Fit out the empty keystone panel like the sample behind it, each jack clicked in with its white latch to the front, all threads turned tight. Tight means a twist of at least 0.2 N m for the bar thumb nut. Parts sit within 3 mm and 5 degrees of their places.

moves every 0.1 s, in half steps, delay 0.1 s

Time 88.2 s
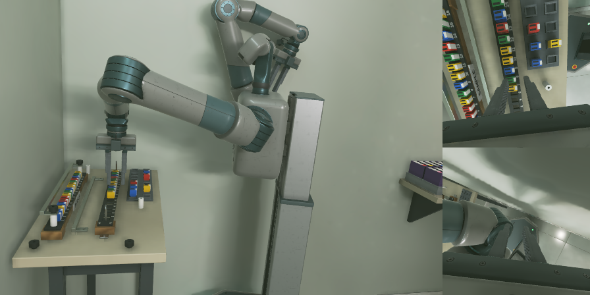C515 R558534663468594508587526543030e500455639 L417617555500600500598500521037e442519478

L546498644e453484633
L546500644e458490636
L546498643e464494637
L546498643e470496638
L545500642e477500638
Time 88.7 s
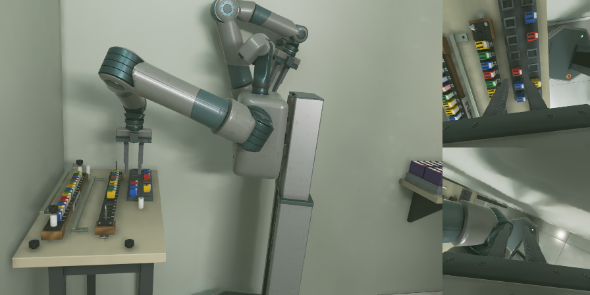C515 R558534663468594508587526543030e500455639 L425617584500600499598500521037e433514505

L543506636e483506635
L534524609
L525540575
L514538539
L506524514
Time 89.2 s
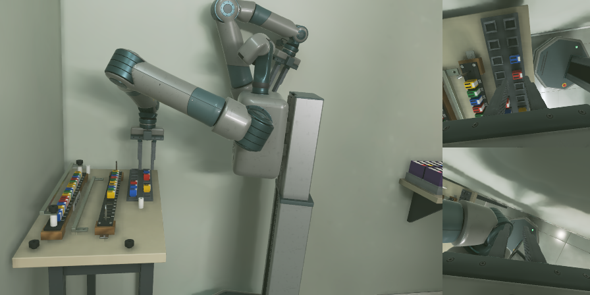C515 R558534664468594508587526543030e500455639 L432621607500600499598500521037e429516530

hold
hold
hold
hold
L503518499
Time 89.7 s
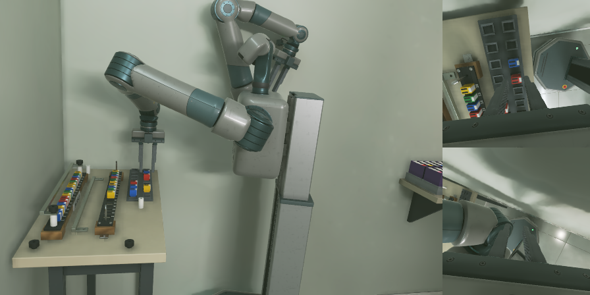C515 R558534663468594508587526543030e500455639 L433623608500600500598500520037e428518532

L503534499
L503540499
L500530500
L501516498
hold
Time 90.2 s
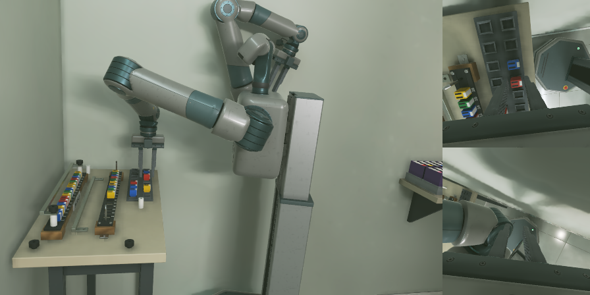C515 R558534663468594508587526543030e500455639 L432629608500600500598500520037e427521533

hold
L503500499500500500463
hold
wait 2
L501498498
L503488499
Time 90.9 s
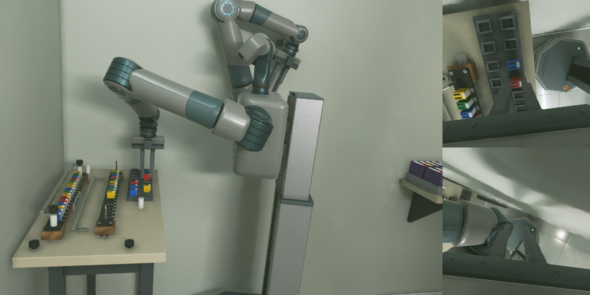C515 R558534663468594508587526543030e500455639 L433630608500600500598500520024e427522533

L503474499
L502444501
L500420496502500501500e517452480
L494418472
L489434443504500502500
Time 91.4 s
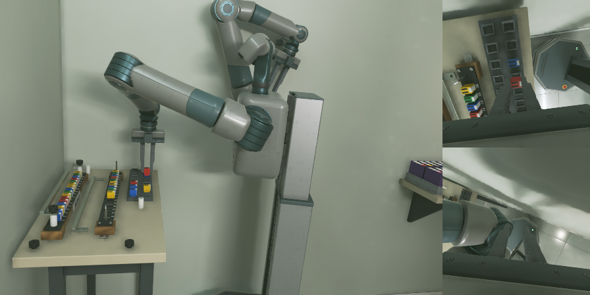C515 R558534663468594508587526543030e500455639 L432621608500600501598500520024e428518532

L480460411506500501500
L474480388506500501500
L470492375506500501500e521506358
L470498368506500501500e529510355
L470498368506500501500e537514357
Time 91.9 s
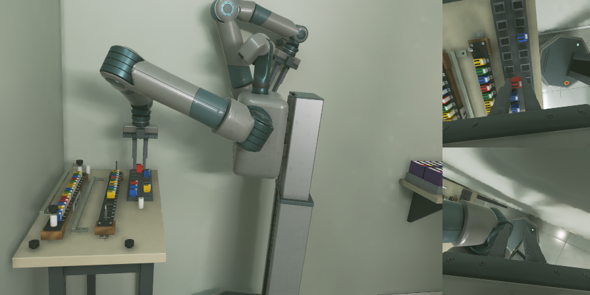C515 R558534663468594508587526543030e500455639 L427614589499600505598500520024e432513511

L472498369506500501500e543518358
L470498370505500503500e549522363
L470498370505500503500e556526367
L470498370505500503500e563530373
L471500371506500501500e566534379
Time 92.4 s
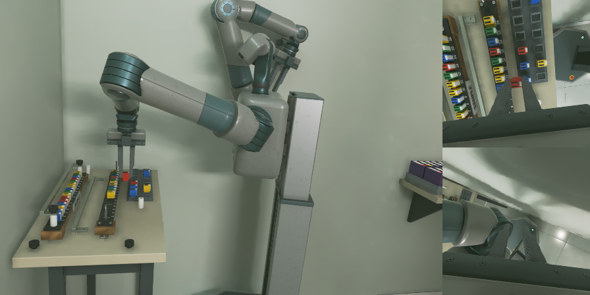C515 R558534663468594508587526543030e500455639 L421614562498599510598500520024e441517482

L471504375506500501500e567534390
L474514388e559538406
L482536421e535540439
L490552457e511540470
L497554485e495530493
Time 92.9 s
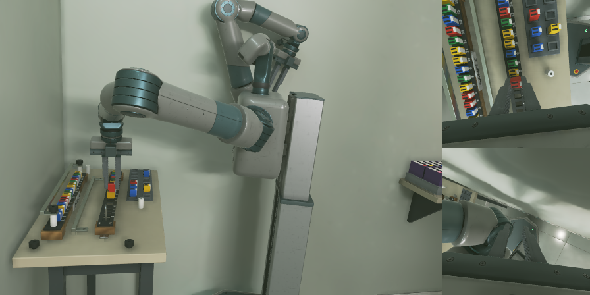C515 R558534663468594508587526543030e500455639 L415618540497599514598500520024e453524460

L500540496e494518499
L504524493
L505510489
L503508499486500497500
L502510510471500494500
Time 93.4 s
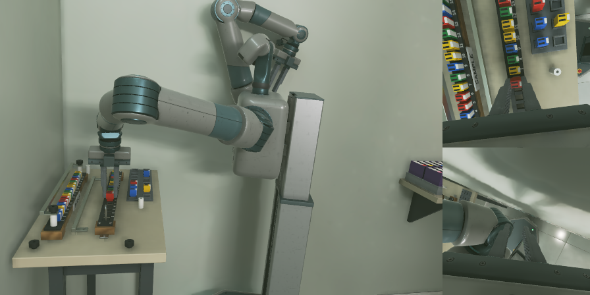C515 R558534663468594508587526543030e500455639 L415624539497599514598500520024e453528458

L501510512470500494500
L501510512479500496500
hold
hold
hold
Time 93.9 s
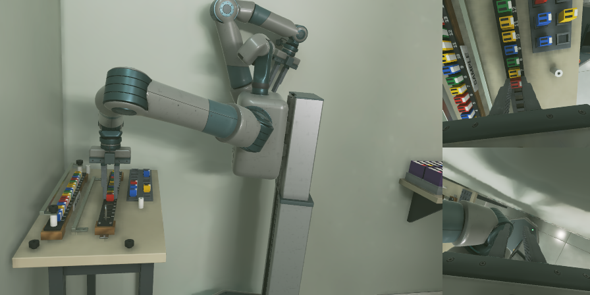C515 R558534663468594508587526543030e500456639 L415626540500600499598500520024e446525468

hold
L502512501
L503526499
L503530499
hold
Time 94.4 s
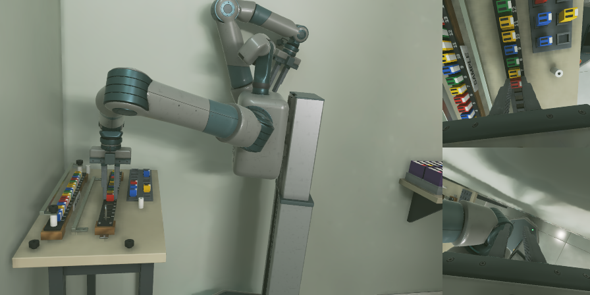C515 R559534663468594508587526543030e500455639 L415626540499600499598501520024e446525468

L503512499
L503496499
L503492499
hold
hold
